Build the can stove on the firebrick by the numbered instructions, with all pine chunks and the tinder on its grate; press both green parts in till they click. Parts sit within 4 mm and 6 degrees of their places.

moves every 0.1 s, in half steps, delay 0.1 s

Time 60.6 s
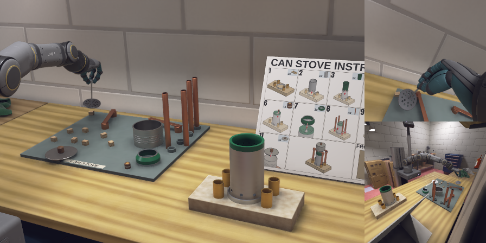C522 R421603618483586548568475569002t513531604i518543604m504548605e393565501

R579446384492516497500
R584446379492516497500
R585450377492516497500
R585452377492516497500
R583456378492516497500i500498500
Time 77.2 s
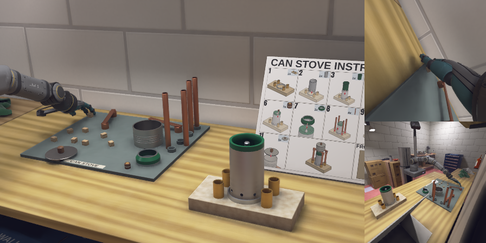C522 R410642619526595517520477595016t558574573i526599598m505605604e370575517

R501486433477502498500
R499488434477500498500
R499488434477500498500
R500488436479500499500
R501490433484500499500
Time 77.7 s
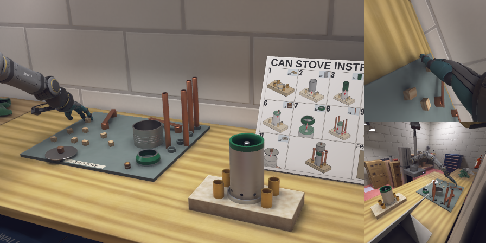C522 R410640606528596503520491598016t558574573i526599598m505605604e368563514

R501494433
R500496436
R500496445
R500486462
R502474481
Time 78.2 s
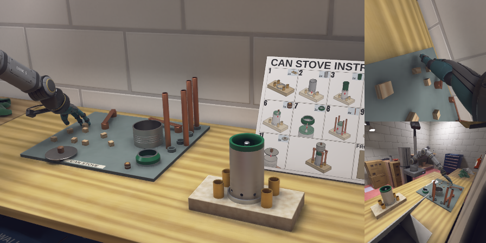C522 R410639593528596498520496598016t558574573i526599598m505605604e367553508

R501456488
R502444490
R500446487
R501454488
R500470491
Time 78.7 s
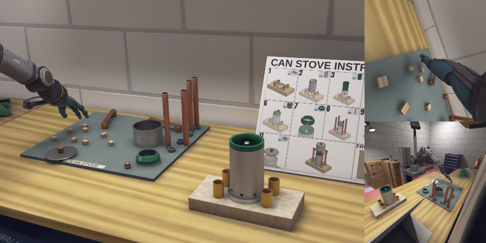C522 R410631591528596498520496598016t558574573i526599598m505605604e366547504

hold
hold
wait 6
R504500498
hold
hold
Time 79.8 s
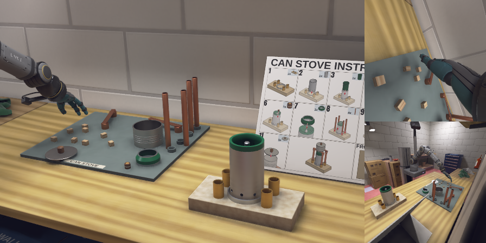C522 R410628590528596498520496598016t558574573i526599598m505605604e366545502

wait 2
Rt502498502i499501500
Rt509478512i498504498m500501498
Rt501445524i495508495m499503495
Rt474419523i494509494m499505490
Rt449419506i494507494m499504490
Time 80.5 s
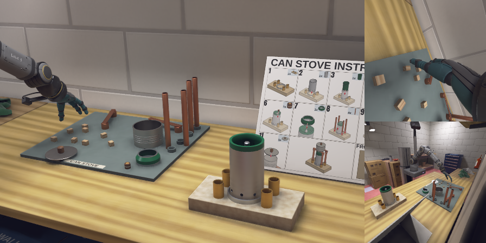C522 R411628590528596498520496598053t564539591i522604595m504607601e366545502

Rt457446494m499503494
Rt475474490m500502496
Rt490489493
Rt496495496
Rt501497497m500500499
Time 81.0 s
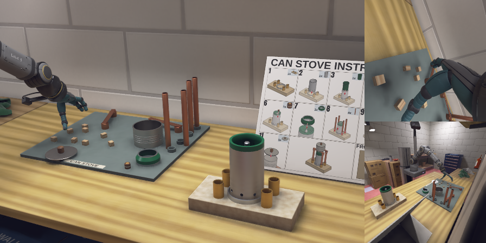C522 R411628590528596498520496598080t515470592i518610590m504611592e366545502

Rt498499498
R502496499499502503500t498500499
R501488502500508504500t498500499
R504480509500514509500t499504504i500495504m500495504
R507470519502522513500t500509508i500490508m500489508
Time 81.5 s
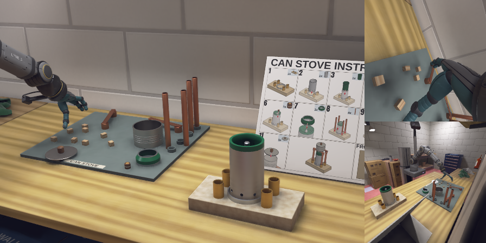C522 R411627590527596497522497598080t513469589i518610590m504610591e367545502

R510468531502528517500t500511509i500488509m500488509
R512470539505534520500t500509506i500488508m500488508
R515480544506536522500i500488507m500488507
R517496545509538522500t500504502i500488506m500488505
R517512545509538522500t500505502i500488504m500489503
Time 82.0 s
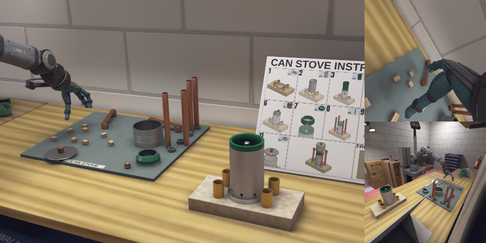C522 R412622596514599495541499591080t513481599i517592602m504592604e366549505

R516524543510536520500t500506503i500489502m500489501
R513528536509532518500t500507503i500491500m500488500
R508526525507524514500t500509503i500489500m500488500
R505520515504518509500t500511502i500488500m500488500
Rt500509501i500487500m500488500
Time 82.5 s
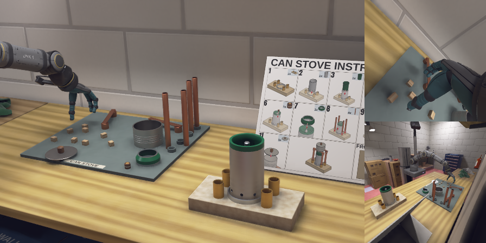C522 R414627603501600498560501580069t513492604i517574605m504574605e368560512

Rt500510501i500488500m500488500
Rt500512500i500495500m500495500
Rt500512500i500496500m500496500
Rt500511500
Rt500511500
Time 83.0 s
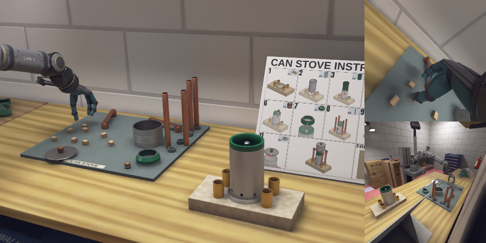C522 R414628604500600499562501578040t513509605i517561605m504562605e368562513

Rt500503500i500497500m500498500
Ri501500500m500499500
Rt500501500
Rt500506499i500498499m500499499
Rt500502500i499500500m500501500
Rt500502500i500499500m499500500
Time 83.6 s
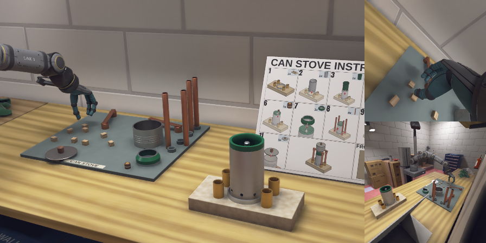C522 R414628604500600499562501578029t513518604i518559605m504559605e368562513

R500504500i500501500m500501500
R498516505503498501500i500501500
R495530509503496501500
R494542510
R495546507t500505500i500496500m500496500
R497542504502498499500
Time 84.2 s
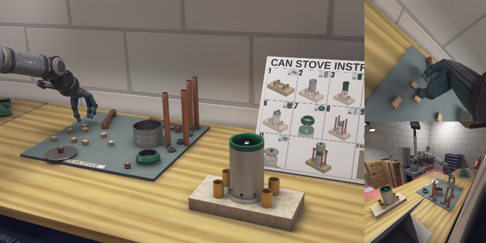C522 R414631605500600500561500579029t513518604i517560605m504560605e368564514

R498534501t500505500i500496500m500496500
R500520500t500504500i500496500m500496500
Rt500504500i500496500m500496500
Rt500504500i500496500m500496500
Rt500504500i500496500m500496500
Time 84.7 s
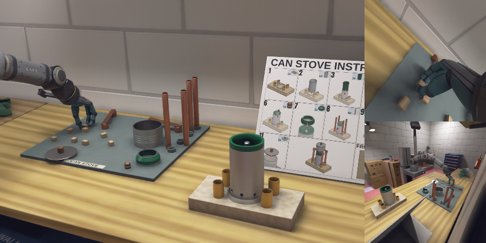C522 R413638606500600501561500580016t513525604i517554605m504554605e368566515

R502500499t500504500i500496500m500496500
Rt500501500i500495500m500496500
Rt500502499i500499500m499500500
R502494499t500507498i500497499m500500499
R502482499t501512497i500495498m500499499
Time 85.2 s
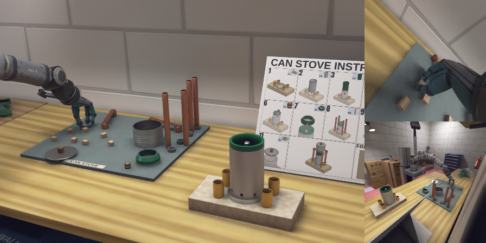C522 R413638606500600501561500580011t513526605i518550606m504550605e369567515

R500466500t501512496i500494497m500497498
R499450498i500493497m500495498
R499442498
R502446499t501510497i499492498
R502460499m500496499
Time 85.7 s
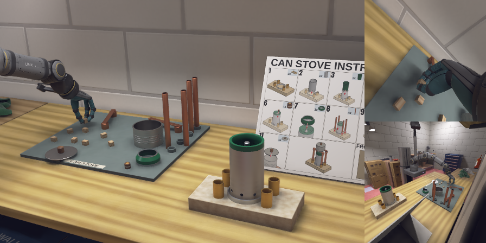C522 R413632606500600501561499579009t513529604i518550605m503551605e368564514

R502476499
hold
hold
hold
hold
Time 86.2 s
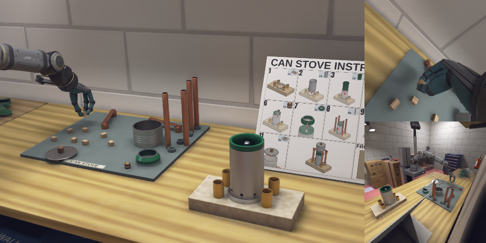C522 R413627606500600501561500580009t513528604i517550605m503550605e368562513

R500484500
R499466498
R497442490
R492426479
R484430457
R474442442
